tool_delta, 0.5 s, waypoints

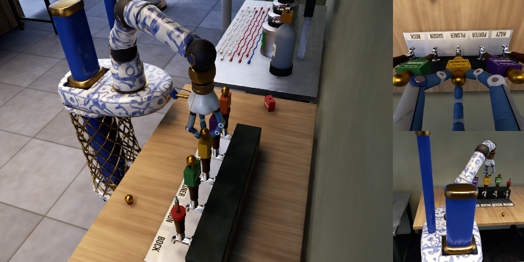R 0 632 726, 1 100 0, 77 -1 64, 34, tips 0 -24 146, 22 13 147, -22 13 147. Base. Camera 941, -3 66 75, 100 4 0

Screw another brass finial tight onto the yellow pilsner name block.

R500500500501500379477t500508501i493496500m507496500
